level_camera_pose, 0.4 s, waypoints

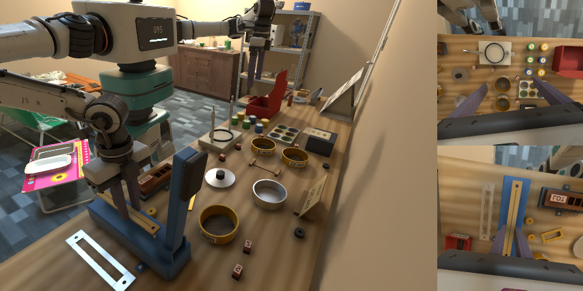R -198 426 372, 0 100 0, 54 0 84, 23. L 165 231 927, 0 100 0, 38 0 92, 128. Base. Camera 524, 3 52 85, 100 -5 0
R451607343500600500554500584023 L541558482500600500538500592128 B500500500

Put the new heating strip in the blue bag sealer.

R451609343500600500554500584017
